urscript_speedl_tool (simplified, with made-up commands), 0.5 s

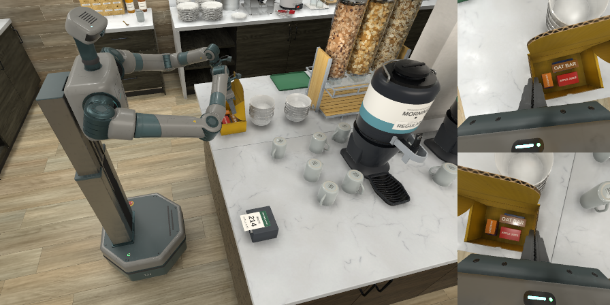R 28 948 1295, 26 96 8, 30 -1 -96, 2. L -24 945 1514, 27 96 5, 16 1 -99, 2. Base. Camera 1110, 0 70 71, 100 0 0

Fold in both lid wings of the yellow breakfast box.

right: speedl(in_tool([-0.070, -0.009, 0.046, -0.03, 0.74, 0.09]), a=5)
right: rq_move(248)
left: speedl(in_tool([-0.069, 0.007, 0.046, 0.02, 0.75, -0.09]), a=5)
left: rq_move(248)
set_base([0.000, 0.000, 0.000])
